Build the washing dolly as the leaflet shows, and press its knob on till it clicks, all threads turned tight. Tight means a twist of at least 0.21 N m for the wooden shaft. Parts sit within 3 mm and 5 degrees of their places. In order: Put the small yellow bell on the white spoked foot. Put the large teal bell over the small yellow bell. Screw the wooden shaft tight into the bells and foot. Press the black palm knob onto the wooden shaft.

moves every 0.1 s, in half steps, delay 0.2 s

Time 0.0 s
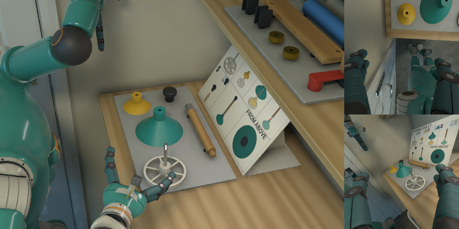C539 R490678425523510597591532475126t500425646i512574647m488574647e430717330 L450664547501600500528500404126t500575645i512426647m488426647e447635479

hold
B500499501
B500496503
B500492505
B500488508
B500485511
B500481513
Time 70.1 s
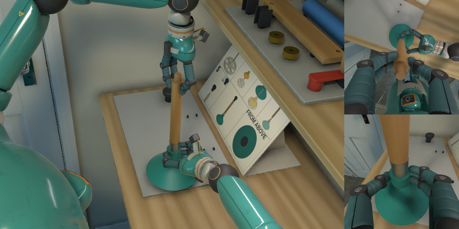C539 R512711473455540580587500549031t500473645i512521646m488520646e553673355 L511657471500600500548500412017t500518645i512486646m488482646e437603482

L500508504498612501500t500473486i500519491m500523490e503520519
L500508504499612503500
L502508504501614502500t500472485i500520491m500524490
L503508505501614502500t500471484m500524489
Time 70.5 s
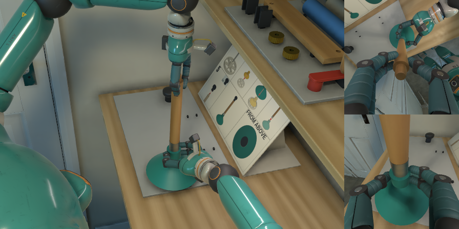C539 R512711473455540580587500549031t500473645i512522646m488520646e553673355 L511657471500600500467500406017t500519645i512486645m488483646e437607486

L501508506501612502500e503520514
L503508505500612500500i500521491m500525489e504516512
L503508505498614501500t500470484e505520513
L503508505499614503500e509524513
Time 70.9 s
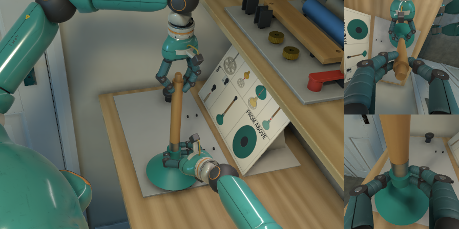C539 R512711473455540580587500549031t500473645i512522646m488520646e553673355 L510657471500600500404500471017t500518644i512486645m488483646e439613490

L505508504501610502500e508522511
L504508503501592502500e506516506
L504508503501574502500
L505508504500564500500
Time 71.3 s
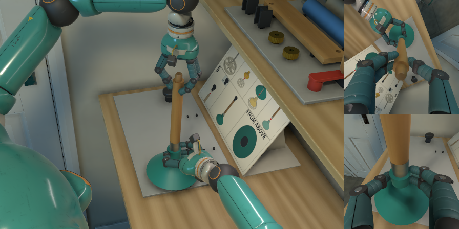C539 R513711473455540580587500549031t500473645i512522646m488521646e553673355 L510657471500600500413500549017t500518644i512486645m488483646e440616492

L504510503500562500500
L504510503501560502500
L505510502501560502500
L505510502499562503500e505510502
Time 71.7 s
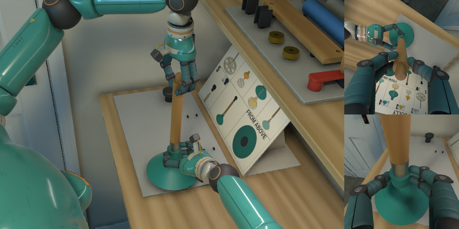C539 R513711473455540580587500549031t500473645i512522646m488521646e553673355 L510657471501600500445500584017t500518644i512486645m488483646e441619493

L505510502501562502500e504510503
L505510502500562500500e505512504
L504510500500562500500e506510503
L505510502501562502500
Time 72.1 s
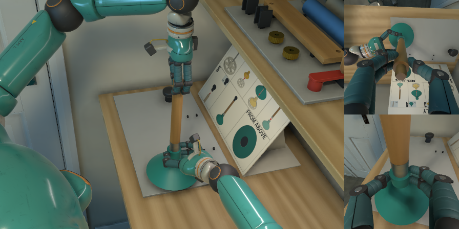C539 R513711473455540580587500549031t500473645i512522646m488520646e553673355 L510657471500600500481500598017t500518644i512486645m488483646e442620493

L504510500501562502500
L504510500501562502500e500502500
L504510500500562500500e499494498
L506510499500564500500
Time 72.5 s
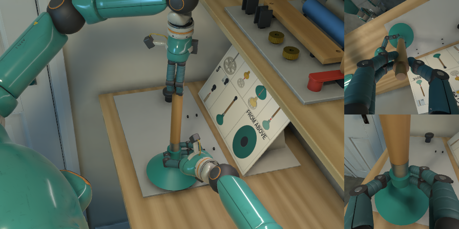C539 R513711473455540580587500549031t500473645i512522646m488520646e553673355 L510657471500600500531500595017t500518644i512486645m488483646e442622494

Rt500524491i500479492m500482494 L504510498501560502500
L504510498501546502500
R503500501500500500500 L503500501500500500500
hold
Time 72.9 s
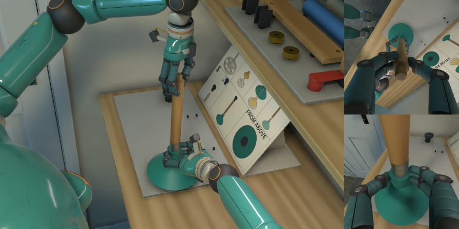C539 R513711473455540580587500549031t500473645i512522646m488520646e553672355 L510657472500600500565500576017t500518644i512486645m488483646e442622494

R500502500
hold
L500502500
Lt500472485i500520491
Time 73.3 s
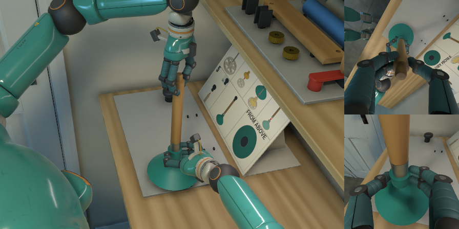C539 R513711473456540580587500548031t500473645i512522646m488520646e553672355 L511657472500600500564500577017t500518644i512487645m488483646e443622494

Lt500486494i500510496m500512496
Lt500501500i500500501m500500501
L500504500t500501500i500498500m500498500
L500506500t500502500i500497500m500497500
L502488499t500503500i500496500m500497500e497482490
L503458501t500509500i500487500m500491500e497464477
L497434504t500518501i500476500m500484500e496452471
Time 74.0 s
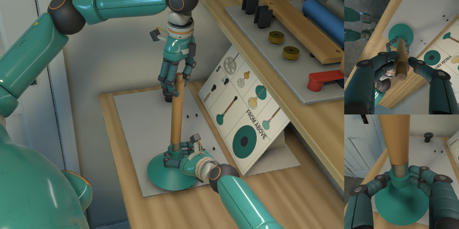C539 R513711473455540580587500549031t500473645i512522646m488520646e553672355 L510657472500600500565500576023t500522645i512484646m488480646e442621494

L490430510t500523501i500473500m500477500e488454470
L480444522502482499500t500526500i500473500m500474500e484470488
L470462537506454499500t500525500i500475500m500473500
L462486552508434498500
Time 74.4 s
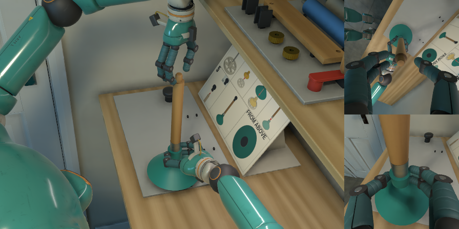C539 R513711473455540580587500549031t500473645i512522646m488520646e553672355 L510645472500600501565499576056t500538646i512463646m488465647e441613489

L455506560507426496500
L459526567508422494500e443504537
L465538571509418491500e444506535
L480546568505414488500i500499500e454510529
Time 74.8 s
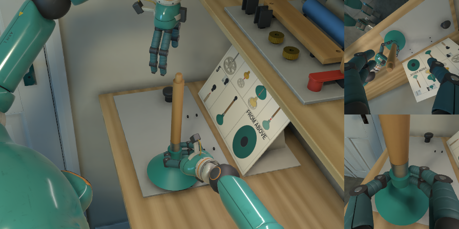C539 R513711473455540580587500549031t500473645i512522646m488520646e553672355 L501642485501600506519494598106t500562646i512439647m488439647e430611495

L493556567501410486500e470514525
L504558566502408483500
L506558565502406483500
L506560562499404482500
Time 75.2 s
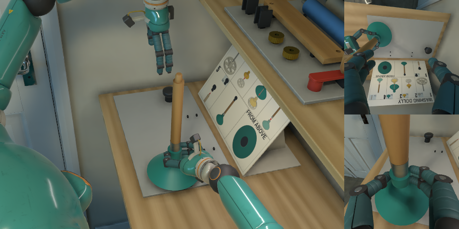C539 R513711473455540580587500549031t500473645i512522646m488520646e553672355 L498652499505599511455492589107t500563646i512438647m488439647e422614500

L506560562498402479500e488516516
L507562564497400477500e490516515
L507560564497400477500e490520515
L506560562496402475500e494520514
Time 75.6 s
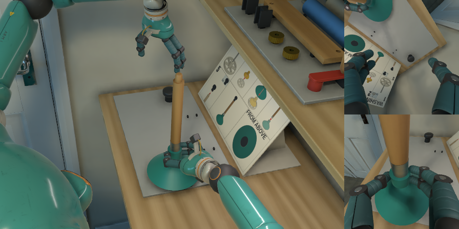C539 R513711473455540580587500549031t500473645i512522646m488520646e553672355 L500665513509598515407503537107t500563646i512438647m488439647e420619504

L506560562493400474500e496522514
L506560562493400474500e502524512
L507560564492402472500e505526513
L509558563491404471500e501524511
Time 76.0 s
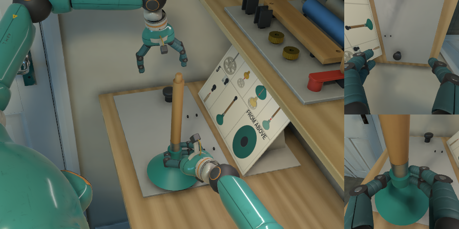C539 R513711473455540580587500549031t500473645i512522646m488520646e553672355 L502676525514597518405518473107t500563646i512438647m488439647e419622506

L506562562489406472500e508528511
L505560561489408472500e508530511
L507558560489412472500e512530509
L506554558488414470500e509530509
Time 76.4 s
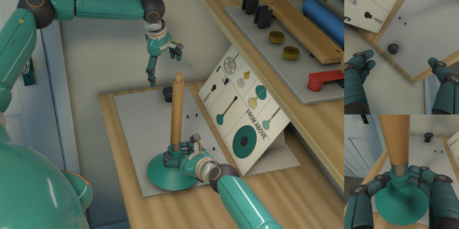C539 R513711473455540580587500549031t500473645i512522646m488520646e553672355 L504689539518596522452528417107t500563646i512438647m488439647e420628509

L506548554488418470500e513526507
L504544546488420473500
L505538538486426474500
L504530532487430475500
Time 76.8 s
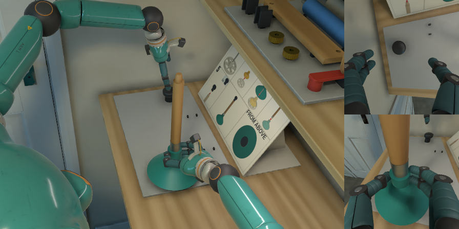C539 R513711473455540580587500549031t500473645i512522646m488520646e553672355 L506702553523594526525520405107t500563646i512438647m488439647e424636511

L503524526486434478500
L502514517489452483500
L501508506
hold
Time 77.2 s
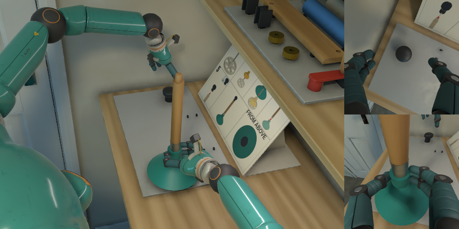C539 R513711473455540580587500549031t500473645i512522646m488520646e553672355 L507708559525593527570502428107t500563646i512438647m488439647e425640511

hold
L500502500t500499500i500501500
L504520498t500491500i500509500m500509500
L505540497t500488500i500512500m500511500e510510497
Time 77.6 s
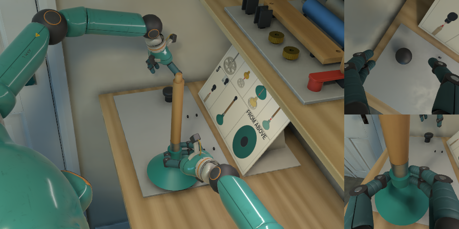C539 R513711473455540580587500549031t500473645i512522646m488520646e553672355 L507709559526593527573500431107t500563646i512438647m488439647e425640512

L507552496i500512500m500511500
L506552499502500499500t500494500i500512500m500511500
L504550500t500496500i500512500m500511500
L502538504t500495500i500512500m500512500
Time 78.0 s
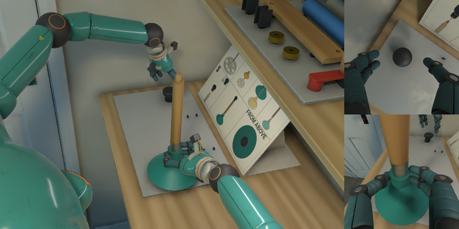C539 R513711473455540580587500549031t500473645i512522646m488520646e553672355 L508717559525593527573500432084t500552646i512450647m488450647e427642511

L502524504t500493500i500512500m500512500
L501514502t500492500i500512500m500512500
Lt500492500i500512500m500512500
Lt500490500i500505500m500505500
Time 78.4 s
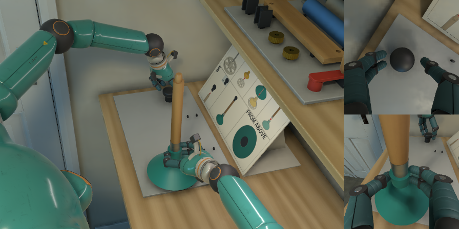C539 R513711473455540580587500549031t500473645i512522646m488520646e553672355 L509725559526593528573500431061t500544646i512467647m488465647e429647512

L500500500t500488500i500505500m500506500
Lt500488500
Lt500498499i500504499m500504499
Lt500492497i500510497m500510497
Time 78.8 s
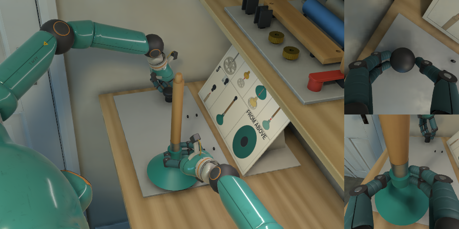C539 R513711473455540580587500549031t500473645i512522646m488520646e553672355 L509725559526593528573500431043t500533646i512473647m488472647e429647512

L500496500t500484495i500516495m500517495
L502468499t500479494i500516495m500517495
L502436495t500478493i500516495m500517495
L502416474500504500500i500516496
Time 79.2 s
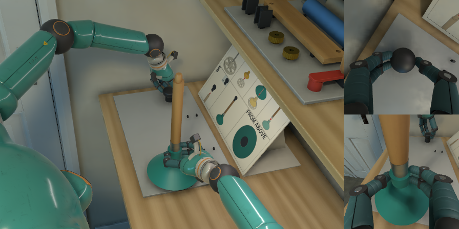C539 R513711473455540580587500549031t500473645i512522646m488520646e553672355 L509722559526593528573500431041t500533645i512476646m488475646e429646512

L502416453498510501500e476440493
L503420435498512501500m500517495
L503428426498514501500
L506428422500516500500
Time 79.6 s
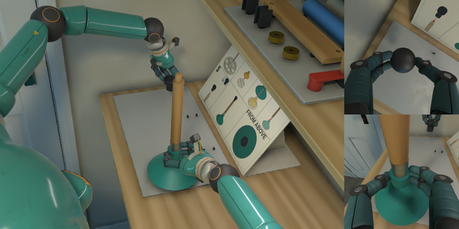C539 R513711473455540580587500549031t500473645i512522646m488520646e553672355 L509705550527593526569500427040t500532645i512476646m488474646e424634510

L505430420500516500500
L505428420498514501500
L504426423498514501500e484456483
L504424427497516499500e484456479
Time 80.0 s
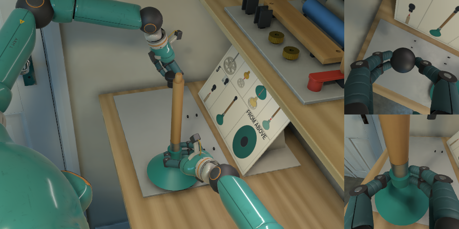C539 R513711473455540580587500549031t500473645i512522646m488521646e553672355 L509691535530592524561501421040t500532645i512476646m488474646e419627509

L505420429497516499500
L503424430498514501500
L504416432500514500500
L503416435500516500500
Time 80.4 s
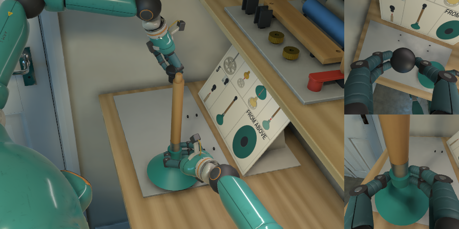C539 R513711473455540580587500549031t500473645i512522646m488520646e553672355 L509672517533593519551500414040t500532645i512476646m488474646e415616504

L504414436498516501500
L504412439498514501500e507464471
L505412441500514500500e506464469
L504414439500514500500e509468470
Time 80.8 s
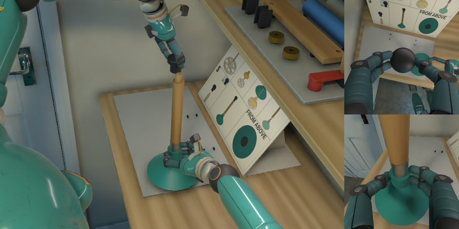C539 R513711473455540580587500549031t500473645i512522646m488520646e553672355 L510654503534593515540500409040t500532645i512476646m488474646e415609499

L503420435498514501500e512470468
L505434425500512500500
L505450416500508500500
L504474423500504500500
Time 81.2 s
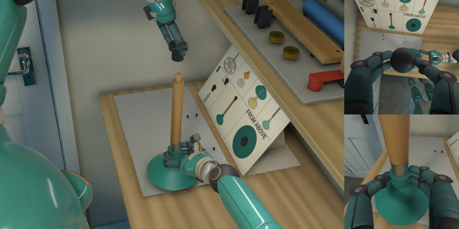C539 R513711473455540580587500549031t500473645i512522646m488521646e553672355 L510637488535593512531501405040t500532645i512476646m488474646e417602492

L503490435
L503500451
L502500462
L502500478
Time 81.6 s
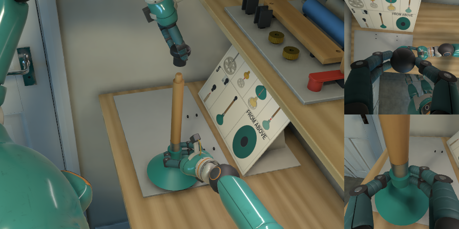C539 R513711473455540580587500549031t500473645i512522646m488521646e553672355 L510633475535593512529501404040t500532645i512476646m488474646e419599488

hold
hold
hold
hold
